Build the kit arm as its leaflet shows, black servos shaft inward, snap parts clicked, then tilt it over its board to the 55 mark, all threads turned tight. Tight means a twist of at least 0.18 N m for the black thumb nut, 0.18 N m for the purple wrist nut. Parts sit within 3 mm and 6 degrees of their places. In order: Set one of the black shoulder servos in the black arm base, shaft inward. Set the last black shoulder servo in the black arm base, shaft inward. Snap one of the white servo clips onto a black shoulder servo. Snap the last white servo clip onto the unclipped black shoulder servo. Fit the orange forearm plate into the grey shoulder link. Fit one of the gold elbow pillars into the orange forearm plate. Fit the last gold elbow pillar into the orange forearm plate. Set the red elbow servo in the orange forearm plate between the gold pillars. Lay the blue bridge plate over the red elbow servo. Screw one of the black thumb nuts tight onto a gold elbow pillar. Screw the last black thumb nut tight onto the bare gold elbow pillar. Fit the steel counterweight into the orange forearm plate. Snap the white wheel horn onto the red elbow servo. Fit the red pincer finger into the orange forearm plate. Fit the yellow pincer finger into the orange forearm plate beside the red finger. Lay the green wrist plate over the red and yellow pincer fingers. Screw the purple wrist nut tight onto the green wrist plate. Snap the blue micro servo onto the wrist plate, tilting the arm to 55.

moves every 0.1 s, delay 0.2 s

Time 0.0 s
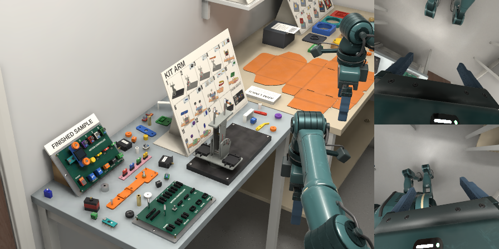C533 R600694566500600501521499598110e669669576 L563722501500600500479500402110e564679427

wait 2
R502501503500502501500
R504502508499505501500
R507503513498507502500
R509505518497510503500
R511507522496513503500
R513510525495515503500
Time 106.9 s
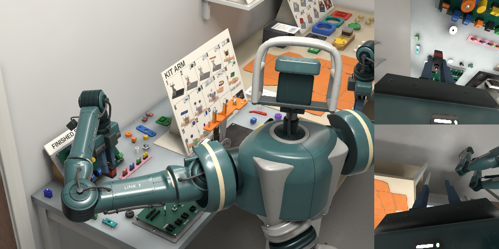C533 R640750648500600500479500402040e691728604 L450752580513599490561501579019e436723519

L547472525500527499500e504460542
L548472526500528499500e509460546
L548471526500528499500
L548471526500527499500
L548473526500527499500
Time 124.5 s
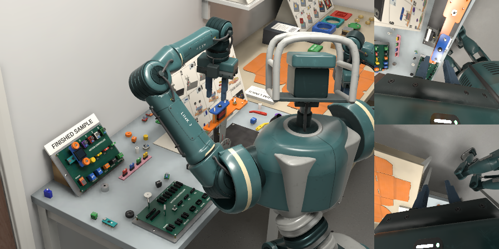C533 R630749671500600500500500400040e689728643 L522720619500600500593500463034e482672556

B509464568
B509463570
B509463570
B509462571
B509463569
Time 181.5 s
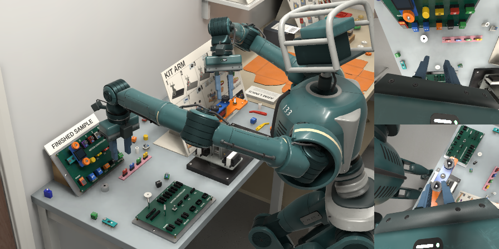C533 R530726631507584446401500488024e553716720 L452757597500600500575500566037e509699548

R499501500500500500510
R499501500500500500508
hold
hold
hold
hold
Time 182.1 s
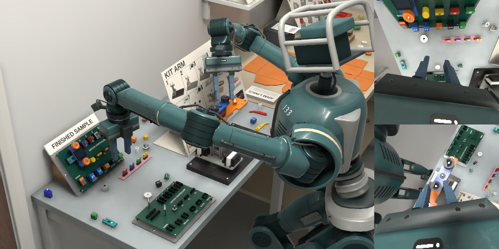C533 R529727631507584446401501488032e553716720 L452757597500600500575500566037e509699548

R500501500507500501500
R500501500514500502500
R500501499518500503500
R500501500520500503500e494468478
R500501501521500503500e500459477
R500500501521500502500e505456475
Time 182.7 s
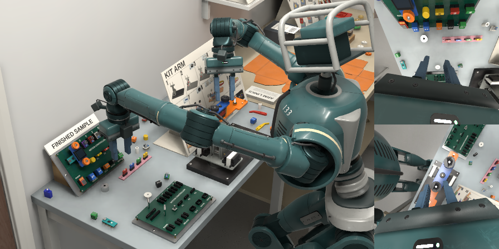C533 R529727630504595469401500488032e550705712 L452757597500600500575500566037e509699548

R500500501519500502500e506460475
R499500501515501502500e506470479
R499499501508501501500
R500500501503500500500
hold
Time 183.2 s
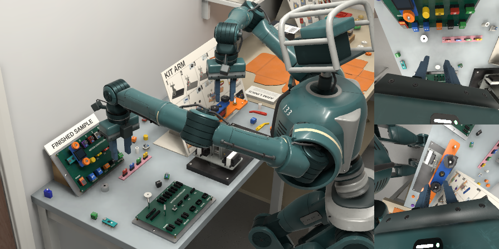C533 R529727631500600498401500489032e553688701 L452757597500600500575500566037e509699548

hold
R500500499500477500500e503496500
R500500499500453501500
R501500500500444501500
R500500500500444500500e491513501
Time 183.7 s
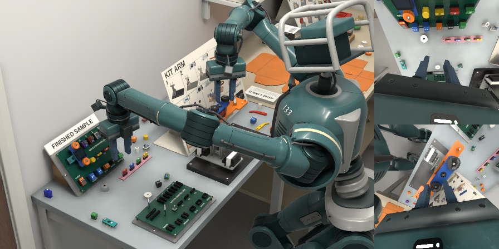C533 R529727631500600499410499456032e553687700 L452757597500600500575500566037e509699548

R500500500500444500500e496505500
R500500500500444500500e500500500
R500500500500445500500e499502500
R500500500500444500500e500500500
R500500500500443500500e500500500
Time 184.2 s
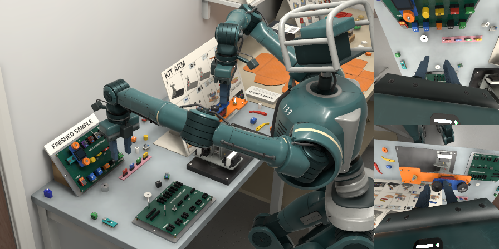C533 R529727631500600498492499400032e550691701 L452757597500600500575500566037e509699548

R500500500500444501500e500500500
R500500500500444501500e501500500
R500500500500444500500e499501500
R500500500500444500500e500499500
R500500500500444500500e500500500
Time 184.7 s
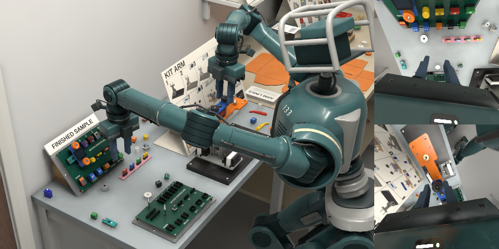C533 R530727631500600499583499444032e550691701 L452757597500600500575500566037e509699548

R500500500500444500500e500501500
R500500500500445500500e500500500
R500500500500444501500e499501500
R500500500500444501500e500500500
R500500500500444500500e500500500
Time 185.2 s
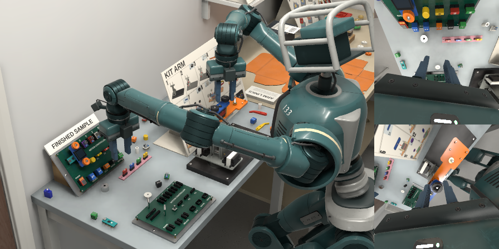C533 R529727631500600498590501544032e550691701 L452757597500600500575500566037e509699548

R500500500500444500500e500500499
R500500500500444500500e500499499
R500500500501444500500e499501499
R500500500500445500500e500499499
R500500500500444500500e500500500
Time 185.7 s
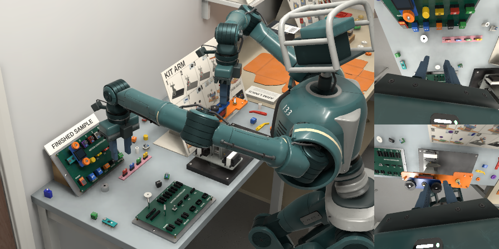C533 R529727631500600498507501600032e550691701 L452757597500600500575500566037e509699548

R500500500500444501500e500500500
R500500500500444501500
R500500500500444500500e491513498
R500500500500448500500
R500500500500467501500
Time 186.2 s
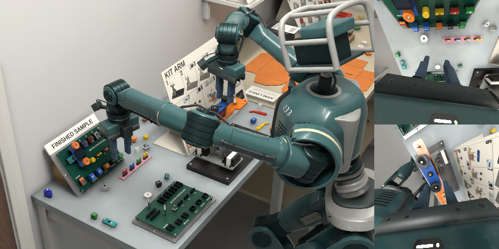C533 R529727631500600498417501556032e548694700 L452757597500600500575500566037e509699548

R500500500500488500500
hold
R500500500500500500482
R500500500
hold
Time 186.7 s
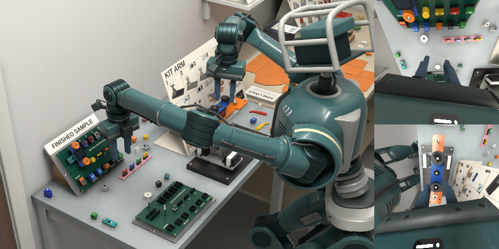C533 R530727631501600498404501529028e546697700 L452757597500600500575500566037e509699548

hold
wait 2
R499500500501524500500
R499500500501547500500
R498500501500556500500
R498500501500557500500
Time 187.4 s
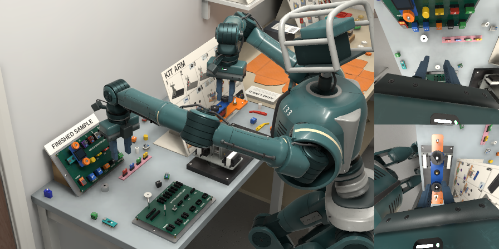C533 R530727631501600499414501550025e548695700 L452757597500600500575500566037e509699548

R498500501500557500500e513482502
R498500501500557500500
R498500502500557500500e514481500
R498500502500557500500
R498500502501558500500
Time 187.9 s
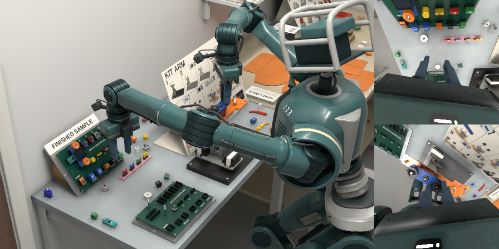C533 R530727630501600498500502600024e554686701 L452757597500600500575500566037e509699548

R498500502501557500500e516482496
R498500503501558500500
R498500503501557500500e517481495
R498500503501557500500
R498500503501557500500
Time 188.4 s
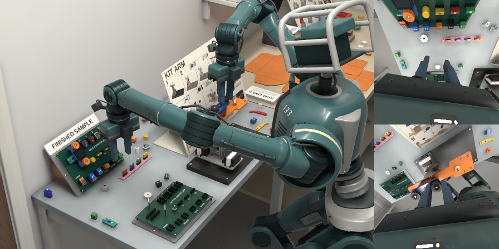C533 R530727630500600498587501550024e562677699 L452757596500600500575500566037e509699548

R498500504501557500500e518482491
R498500504501557499500e520481489
R498500504501557499500e519482487
R498500504501558500500e519483486
R498500504501557500500e517485487
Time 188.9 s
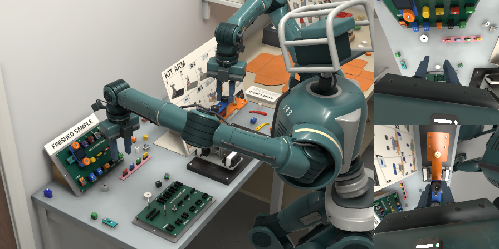C533 R530727630501600498587498450024e571667694 L452757596500600500575500566037e509699548

R498500504501558500500e511490490
R498500504501558500500e505496495
R498500503501557500500e501499499
R498500503501556500500e501499498
R498500503501557500500e500500499
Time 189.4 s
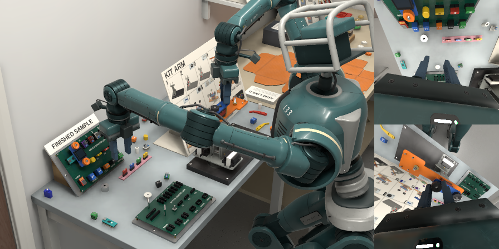C533 R530727630500600497500497400024e576663690 L452757597500600500575500566037e509699548

R498500503501557499500e499501500
R498500503501557499500e500499498
R498500503501557499500e501499498
R498500503501554500500e500499499
R498500503501534500500
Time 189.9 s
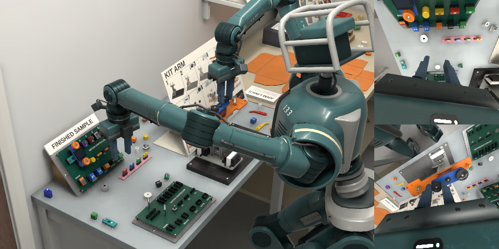C533 R530727630500600498414499449024e576663690 L452757597500600500575500566037e509699548

R497500503501513500500
hold
hold
R497500503501501500510
R497500503501501500507
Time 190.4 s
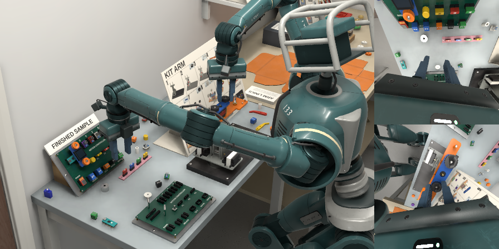C533 R530727630500600498401500487024e576663689 L452757597500600500575500566037e509699548

R498500502
hold
R501500499500499500500
R501500499500492500500
R501500499500483500500
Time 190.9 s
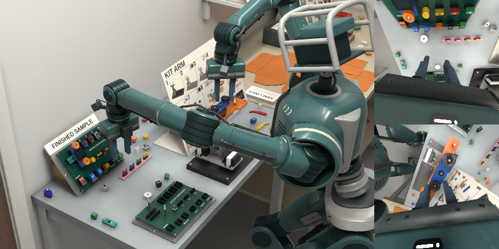C533 R529727631500600499401500488031e576663689 L452757597500600500575500566037e509699548

R500500499500467500500
R500500499500452500500
R500500500500447500500
R500500500500445501500
R500500500500445501500
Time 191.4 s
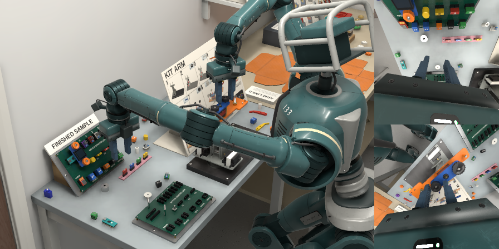C533 R530727630501600499423500436031e569669694 L452757597500600500575500566037e509699548

R500500500500445500500e485516508
R500500499500445500500
R500500499500445500500
R501500500500445500500
R500500500500445500500e487516504
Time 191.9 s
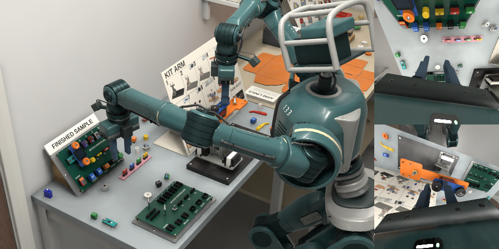C533 R530727630500600499515499401031e560678699 L452757597500600500575500566037e509699548

R500500500500445500500
R500500499500446500500
R500500499500445500500
R500500499500445500500e488515500
R500500500500445500500
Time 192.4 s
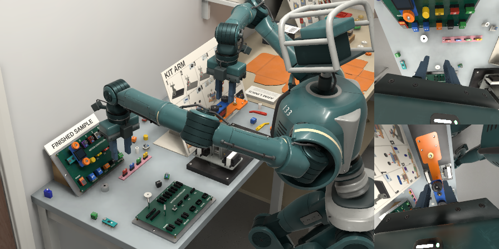C533 R530727630500600499592499462031e553688700 L452757597500600500575500566037e509699548

R500501500500445500500e495507500
R500501500500445500500e499502500
R501500500500445501500e501499500
R501500500500446501500e501499500
R500500500500445500500e499501500
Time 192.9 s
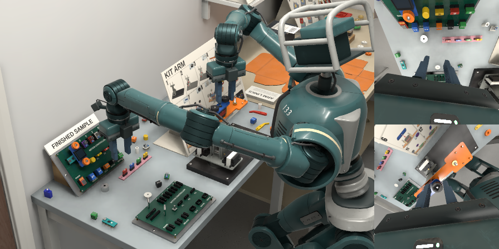C533 R530727630500600498580501560031e550691700 L452757597500600500575500566037e509699548

R500500500500444500500e500499499
R500500500500445500500e500499499
R500500500500445500500e500500499
R500500500500445500500e500499499
R500500500500445501500e499501499
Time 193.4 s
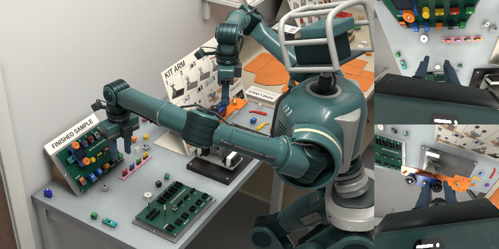C533 R530727630500600498490502599031e550691701 L452757597500600500575500566037e509699548

R500500500500449501500
R500500500500468500500
hold
hold
R500500500501500500482
